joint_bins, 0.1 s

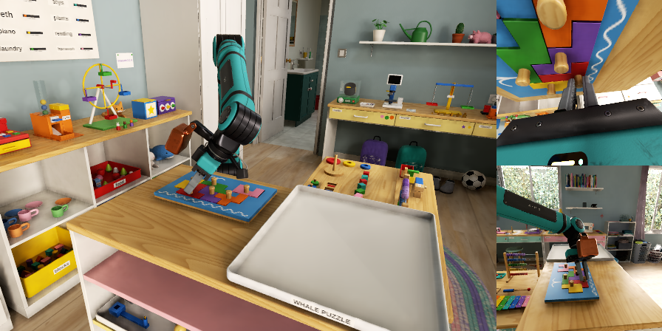R joints -118 14 97 -35 82 115, -130 663 38, 57 12 -81, -20 98 1, 14. Base. Camera -542 1312 400, 33 -87 -37, -93 -37 2

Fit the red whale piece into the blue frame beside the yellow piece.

128 128 128 127 128 129 92 128 128 128
